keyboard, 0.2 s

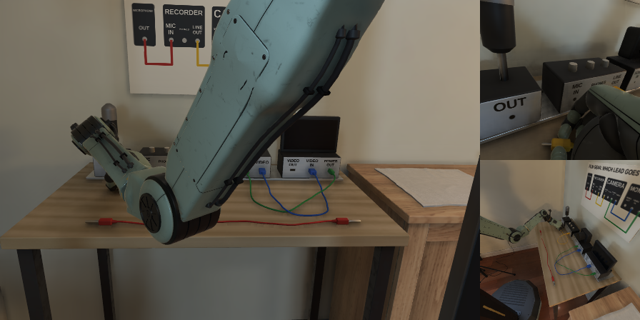R -318 365 887, -33 88 34, 68 -3 74, 3, tips 23 40 128, 25 71 130, 8 52 79, -13 50 70. Base. Camera 1163, 1 30 95, 100 -3 0

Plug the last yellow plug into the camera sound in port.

> x3 thumb 0 1 0 index 0 -2 0 middle 0 1 -1 ring 0 1 -1
